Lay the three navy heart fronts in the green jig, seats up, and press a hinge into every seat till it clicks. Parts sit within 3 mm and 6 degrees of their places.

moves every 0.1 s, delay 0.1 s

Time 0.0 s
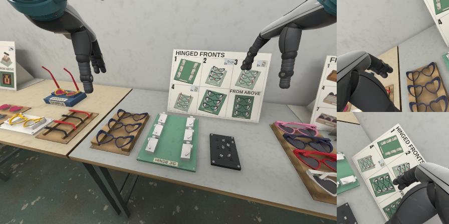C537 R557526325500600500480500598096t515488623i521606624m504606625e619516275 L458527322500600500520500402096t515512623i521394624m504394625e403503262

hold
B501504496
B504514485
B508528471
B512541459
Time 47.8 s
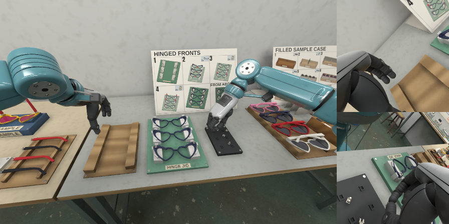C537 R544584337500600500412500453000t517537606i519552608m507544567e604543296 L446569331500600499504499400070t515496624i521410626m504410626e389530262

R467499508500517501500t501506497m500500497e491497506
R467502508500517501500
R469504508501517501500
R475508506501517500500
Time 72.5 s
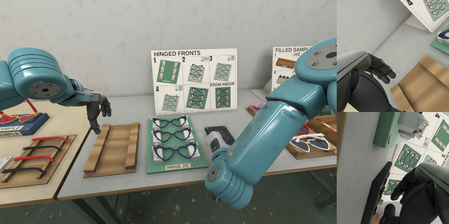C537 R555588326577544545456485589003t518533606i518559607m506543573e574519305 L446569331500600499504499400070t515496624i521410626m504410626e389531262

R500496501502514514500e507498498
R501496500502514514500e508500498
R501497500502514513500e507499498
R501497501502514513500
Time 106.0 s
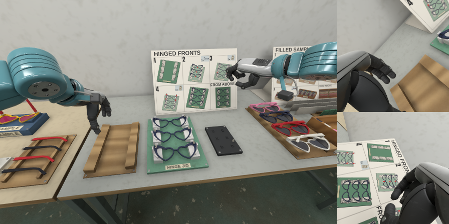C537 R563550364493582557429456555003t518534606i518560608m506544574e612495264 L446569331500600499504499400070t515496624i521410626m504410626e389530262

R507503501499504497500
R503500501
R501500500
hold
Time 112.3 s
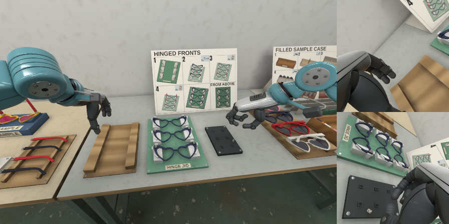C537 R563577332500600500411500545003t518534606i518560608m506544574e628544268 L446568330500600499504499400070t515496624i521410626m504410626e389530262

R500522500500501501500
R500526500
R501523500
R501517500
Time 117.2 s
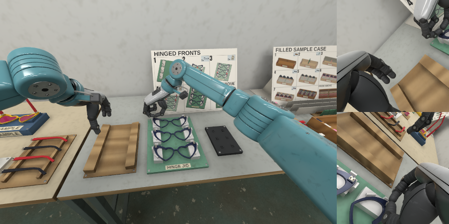C537 R486586358500600500400500497000t518537606i520553608m507545563e556549309 L446569331500600499504499400070t515496624i521410626m504410626e389530262

R496503503498500504500
R497503502498500503500
R498502501
R499502500
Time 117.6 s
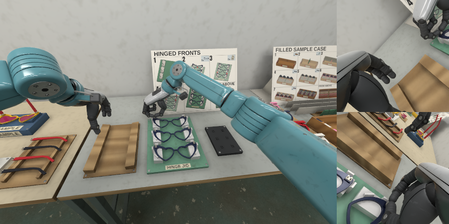C537 R485587359496600498400496497000t518538606i520553608m507545563e555549309 L446569330500600499504499400070t515496624i521410626m504410626e389530262

R500503500
R501503501
R501502501t500505498i500496498
R500501500t500502499i500499499
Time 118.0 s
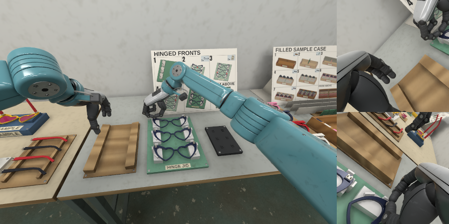C537 R485588359496600498400496497000t518538606i519553608m507545563e554550309 L446569331500600499504499400070t515496624i521410626m504410626e389530262

Rt500499500i500501500
R500500500t500498500
R500499500t500497500i500502500
R499496500t500497500i500504500m500500501
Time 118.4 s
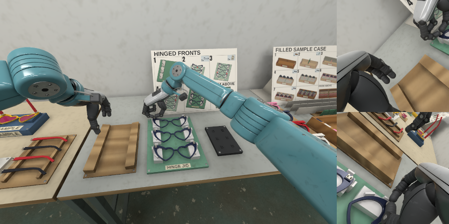C537 R485588359496600498400496497000t518536606i519553608m507545563e554550309 L446569331500600499504499400070t515496624i521410626m504410626e389530262

R498494500t500497500i499506500m500499505
R496495501501500498500t500499500m500498507
R494497501502500496500m500499507
R494499501m500500506
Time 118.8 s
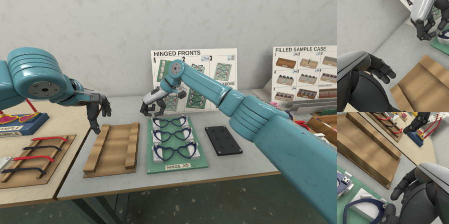C537 R483586359499600499400499496002t518534606i518560608m507543569e552548309 L446569331500600499504499400070t515496624i521410626m504410626e389530262

hold
R500500500
Rm500500502
hold
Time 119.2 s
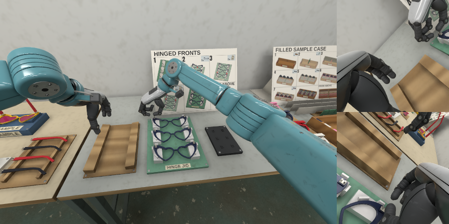C537 R483586359499600500400499497003t518534606i518560608m507543573e551547309 L446569331500600499504499400070t515496624i521410626m504410626e389530262

hold
R499502499
R498504498
R499506498
R501508499
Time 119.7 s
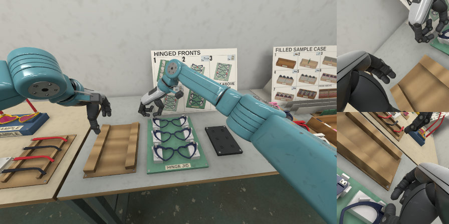C537 R482587359499600500400499496003t518534606i518560608m507543574e551548309 L446569331500600499504499400070t515496624i521410626m504410626e389530262

R504511500
R505515500t500499502
R504515500500500499500
Rt501496505
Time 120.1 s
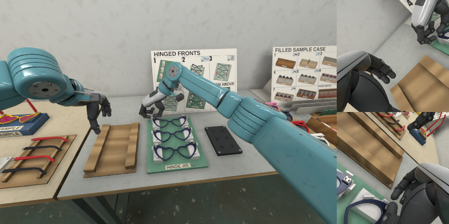C537 R483589359499600500400499497000t517537602i518560608m507543574e552550309 L446569331500600499504499400070t515496624i521410626m504410626e389531262

Rt501494507
hold
R500510500t501492508
R498503500t501491509
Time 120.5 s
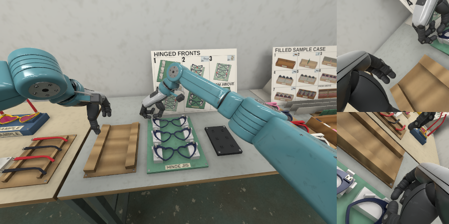C537 R484589359499600501400499497000t517538602i518560608m507543574e553550309 L446569331500600499504499400070t515496624i521410626m504410626e389531262

R495495500
R497495500t502491508
R500496500t501490504i499503500
R503492500t500486501i499509500
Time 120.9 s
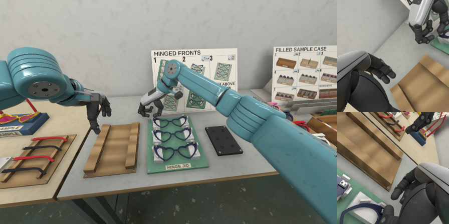C537 R482587358500600500400500496005t518531610i518560608m507543574e551548309 L446568330500600499504499400070t515496624i521410626m504410626e389530262

R507484499t499481498i498513500
R517475496t497486498i498516501e523489502
R530470493t497489506i498517510
R540474490t498492513i499514516
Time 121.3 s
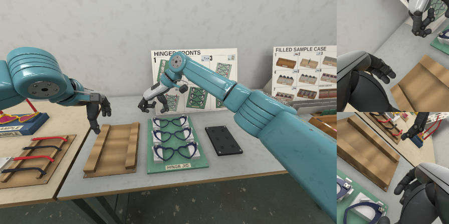C537 R490577357500600501400500497036t516511611i515579612m507543574e560544309 L446568330500600499504499400070t515496624i521410626m504410626e389530262

R544481489t500494512
R547489488t500497507i500504506
R549494488
R550496487
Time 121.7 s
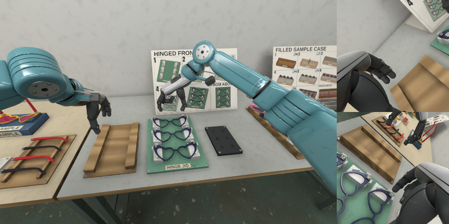C537 R509571352500600501400500497047t515505623i515589625m507543574e580545307 L446568330500600499504499400070t515496624i521410626m504410626e389530262

R550497487t500499500e544501485
R550497488
R549497488t500499500
R548496488
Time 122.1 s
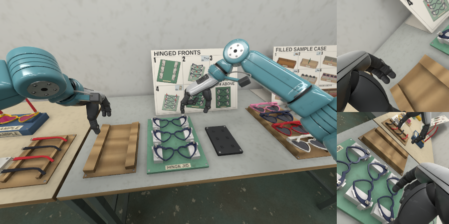C537 R528570347500600501400500497047t515504623i515590625m507543574e593546302 L446568330500600499504499400070t515496624i521410626m504410626e389530262

R546496489
R537498491
R525499494
R512499497
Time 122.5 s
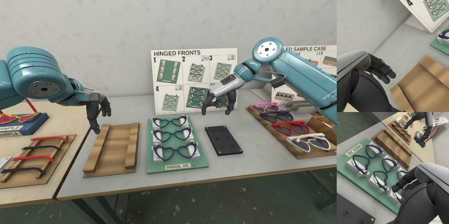C537 R545569343500600501400500497047t515504624i515590625m507543574e606546294 L446568330500600499504499400070t515496624i521410626m504410626e389530262

R504500499
R500500500
hold
hold
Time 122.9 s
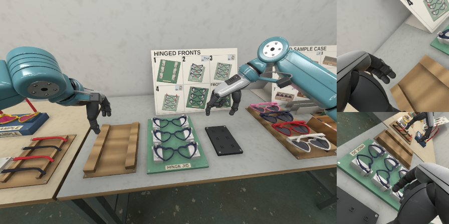C537 R547568342500600500400500497047t515504624i515590625m507543574e608546292 L446568330500600499504499400070t515496624i521410626m504410626e389530262

hold
hold
hold
hold
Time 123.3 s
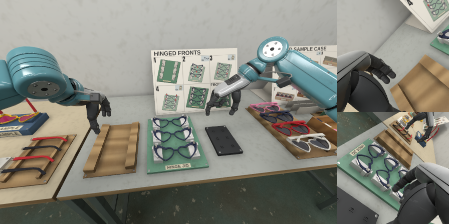C537 R547568342500600500400500497047t515504624i515590625m507543574e608546292 L446568330500600499504499400070t515496624i521410626m504410626e389530262

hold
hold
hold
hold
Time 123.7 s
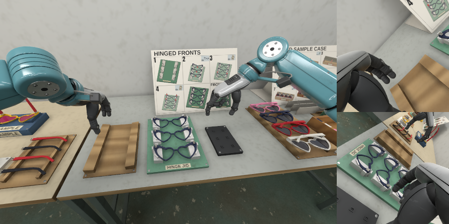C537 R547568342500600500400500497047t515504624i515590625m507543574e608546292 L446568330500600499504499400070t515496624i521410626m504410626e389530262

done
